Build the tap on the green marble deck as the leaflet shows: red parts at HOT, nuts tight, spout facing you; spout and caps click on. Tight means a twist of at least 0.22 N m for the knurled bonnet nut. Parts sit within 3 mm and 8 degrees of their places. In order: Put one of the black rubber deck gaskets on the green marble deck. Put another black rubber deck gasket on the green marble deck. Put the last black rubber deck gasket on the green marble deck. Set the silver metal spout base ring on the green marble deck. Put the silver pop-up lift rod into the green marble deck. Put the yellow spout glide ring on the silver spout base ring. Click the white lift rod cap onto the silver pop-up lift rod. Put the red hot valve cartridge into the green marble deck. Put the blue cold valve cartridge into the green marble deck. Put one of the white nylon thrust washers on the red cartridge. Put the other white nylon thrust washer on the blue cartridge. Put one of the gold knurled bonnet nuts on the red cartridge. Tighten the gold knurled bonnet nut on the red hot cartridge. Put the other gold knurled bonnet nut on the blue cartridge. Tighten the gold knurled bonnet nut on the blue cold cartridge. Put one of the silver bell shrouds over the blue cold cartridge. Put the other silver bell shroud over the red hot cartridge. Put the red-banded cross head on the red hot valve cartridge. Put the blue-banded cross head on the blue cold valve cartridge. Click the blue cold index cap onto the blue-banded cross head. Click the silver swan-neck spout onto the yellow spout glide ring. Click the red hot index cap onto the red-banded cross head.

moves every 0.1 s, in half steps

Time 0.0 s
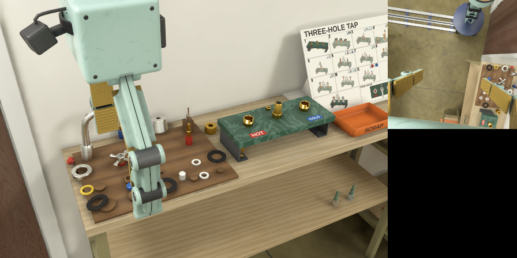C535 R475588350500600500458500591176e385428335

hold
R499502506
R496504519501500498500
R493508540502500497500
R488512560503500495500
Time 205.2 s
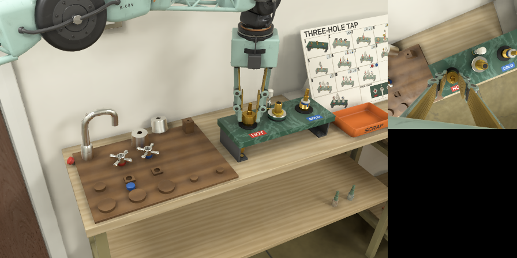C535 R540652486502600502599498489037e442554416

R502500501500502500500
R502502501499502497500
hold
R502502501501506498500
R502502501501526498500
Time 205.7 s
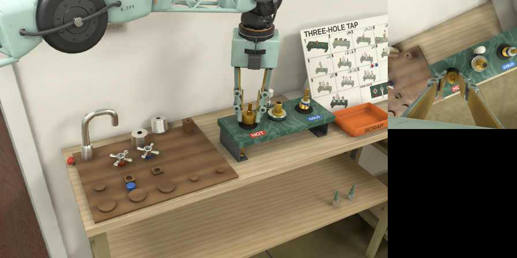C535 R540652486502600502599498487037e443555416

R502502501500546500500
R502502501500536500500
hold
hold
R502500501500520500500
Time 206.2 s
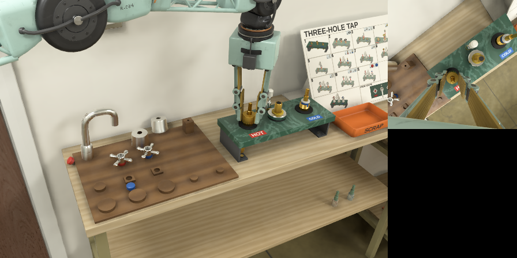C535 R540652486502600502594498466038e442555416

R502500501500534500500
R501500498500526500500
hold
hold
R500500500500512500500
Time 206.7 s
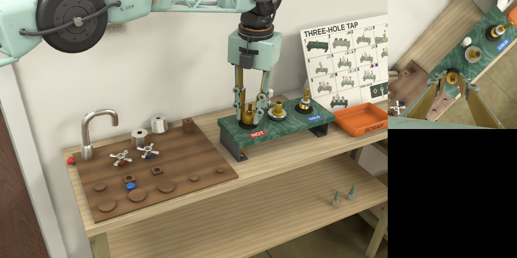C535 R540652486502600501587499451038e442555416

R500500500500522500500
R500500500501516498500
R502500501501506498500
hold
hold
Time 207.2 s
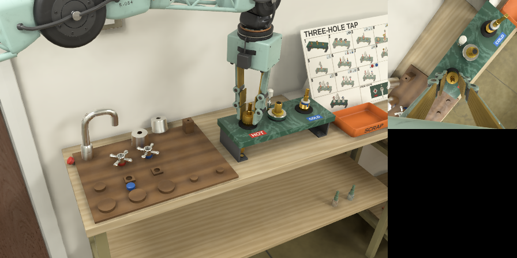C535 R540652486503600502582499442037e442553416

R503500499500500500511
hold
hold
R500500500
hold
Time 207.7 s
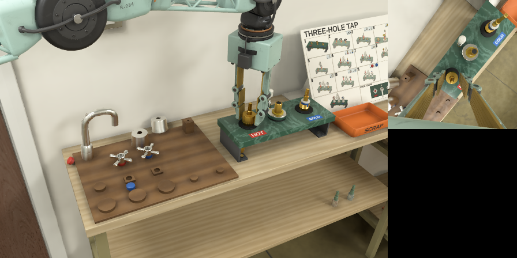C535 R540652486503600502582499442048e442554416

hold
R502498501
R500492500
R500484500
R498468499
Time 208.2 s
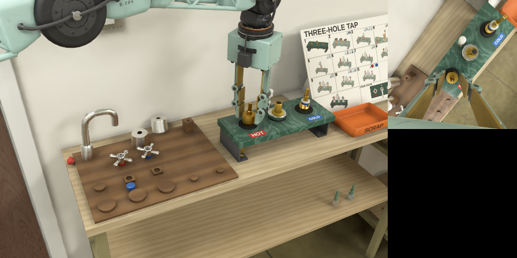C535 R540651486503600502582499442048e442552416

R499458497503498499503
R499454497506494497500
R500458496511492493500
R500466493515488490500
R499470490520484489500
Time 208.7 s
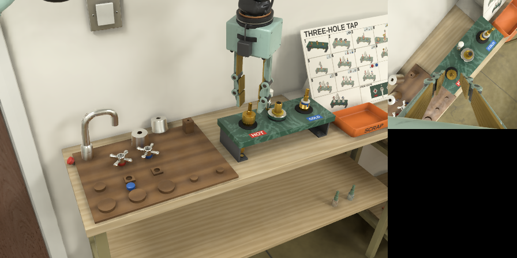C535 R540640485507599509585499447051e440529412

R501476487526482487500
R500480479529480487500
R501482475530480488500
R501490470529480489500
R503496467528480491500
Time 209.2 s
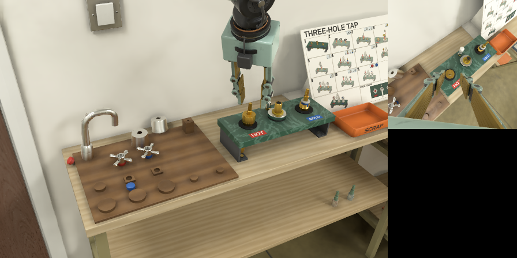C535 R540636481514594532592499461051e437503397

R502496464527482493500
R502498464526482495500
R502500464526482495500
R504502465528482496500
R504506465530480497500
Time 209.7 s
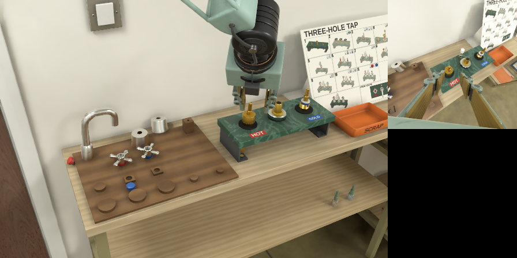C535 R540635472514582555597498477051e442497383

R502514464532478498500
R501522466536478498500
R504532470538478499500
R505546473538476499500
R504554474538476502500
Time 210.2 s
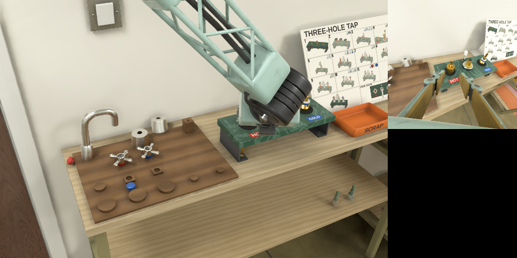C535 R541642463503562579600499497051e455511369

R503556476540476503500
R503554476539478504500
R502554478536480505500
R499550478535482504500
R499546481532484505500
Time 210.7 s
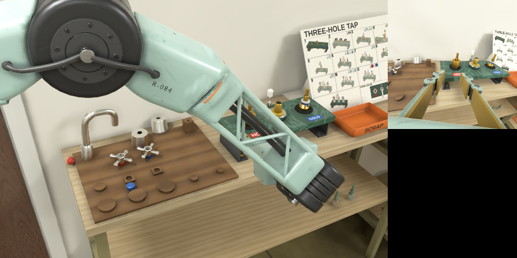C535 R541656456484537592599500517051e468547359

R500542484529484506500
R499540486527486505500
R497542489525488505500
R497542494522490506500
R495542497520494505500
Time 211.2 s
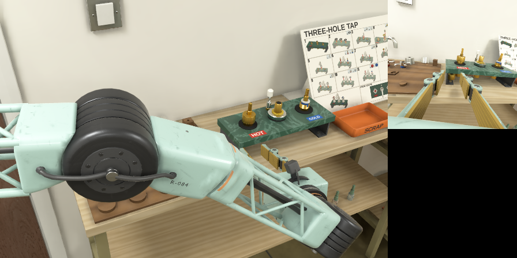C535 R541666453470519594595501530051e470585354

R494542503517496503500
R493536508512498503500
R494528510
R496514507
hold
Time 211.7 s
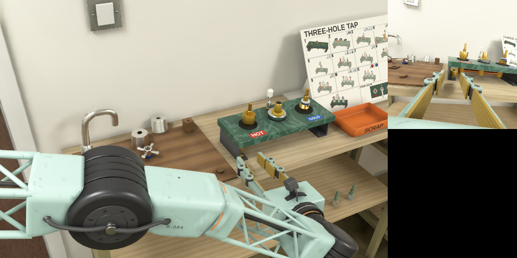C535 R540673454467511594594500533051e467606354

hold
hold
R496502511
R493502524
R488504537
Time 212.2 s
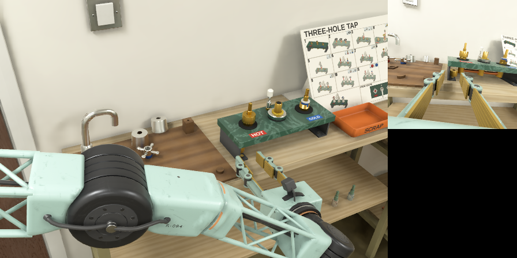C535 R539674456468510594595500532051e467605356

R486504543
R485504545
R486502543
R487502541
R488500537
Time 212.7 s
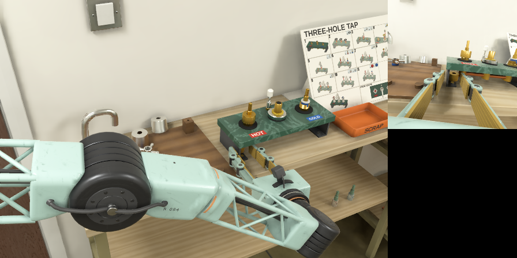C535 R535675469468510594595500533051e465605363

R491500527
R492498518
R495500509
R495500501
R493500496
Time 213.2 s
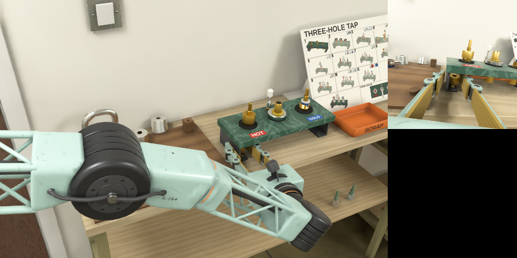C535 R533675473468510594595500532051e465602366

R493500496
R494500494
R495500492
R496500491
R497500489
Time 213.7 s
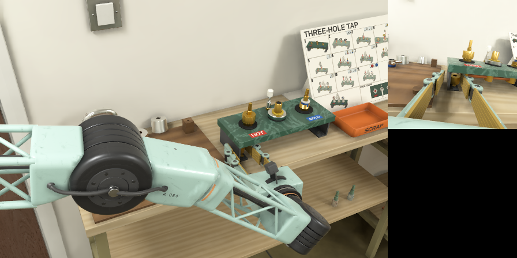C535 R533675471469510595595500531053e466598365

R497500489
R497500489
R494500490
R494500490
R494500490
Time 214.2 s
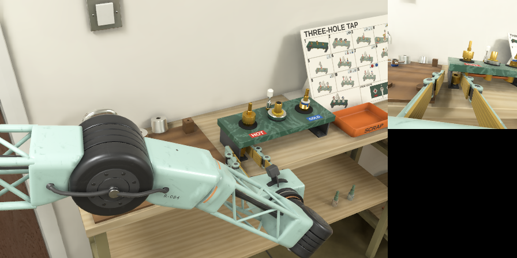C535 R533675468469510595595500531053e467597363

hold
R497502498
R498502499
hold
hold
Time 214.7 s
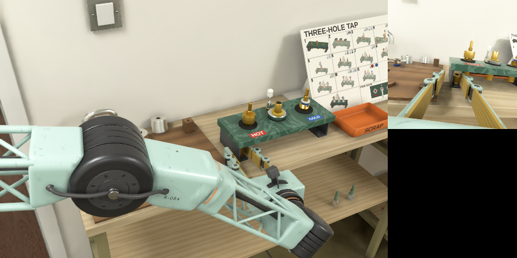C535 R532675467468511594595500532051e467597363

R503500502
R508500507
R511498513
R509498517
R502500520
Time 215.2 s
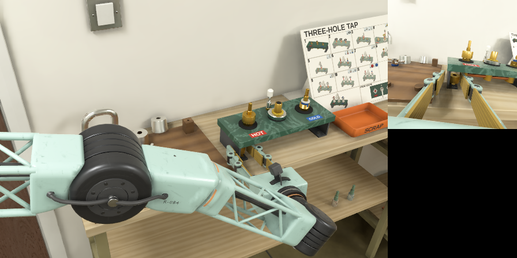C535 R534675469467511594594500533051e465602364

R498502520
R497500517
R497500510
R495500501
R495500497
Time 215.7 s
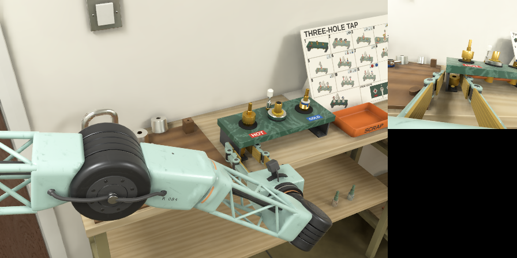C535 R533675473468510594595500533051e465602366

R497500494
R498500492
R500500488
R502500485
R504500481
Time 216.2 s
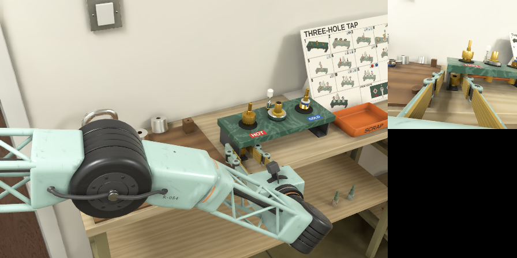C535 R533675471468510594595500532053e466600365

R501502482
R500502484
R503500483
R503500483
R502500485
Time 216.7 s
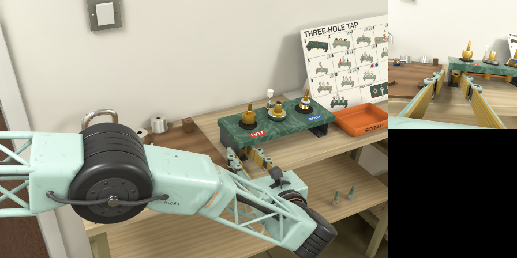C535 R534675466468511594595500532051e466600362

R500500488
R501500491
hold
hold
hold
